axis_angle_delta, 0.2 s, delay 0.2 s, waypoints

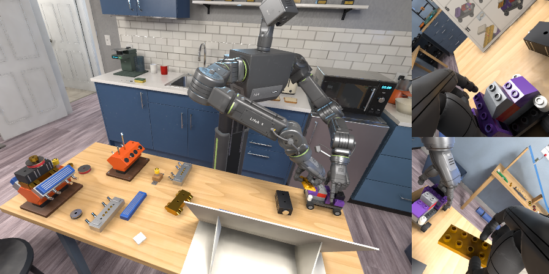R 560 -178 1040, 0 0 -100, 70 71 0, 16, tips 14 19 91, 15 58 93, 5 38 53, -9 36 47, -18 35 43. L 559 0 927, 0 1 -100, -72 69 0, 58, tips 13 7 103, 13 -88 104, 5 -37 57, -8 -35 50, -18 -34 46. Base. Camera 840 -728 1508, -75 42 -51, 47 88 4

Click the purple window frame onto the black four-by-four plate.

right position: 1.5 6.9 -2.9; rotation: -0.56 0.27 0.78 0.1; gripper: 0.1; thumb: 0.0 0.7 -0.3; index: 0.1 -0.9 -0.4; ring: 0.0 -0.1 0.0; little: 0.0 0.0 0.0
left position: -1.4 1.8 5.3; rotation: 0.01 0.01 1.00 5.2; gripper: 5.4; thumb: 0.0 -0.1 0.1; index: 0.0 0.4 0.1; middle: 0.0 0.1 0.5; ring: 0.0 0.1 0.4; little: 0.0 0.1 0.2
base: 0.0 0.0 0.0
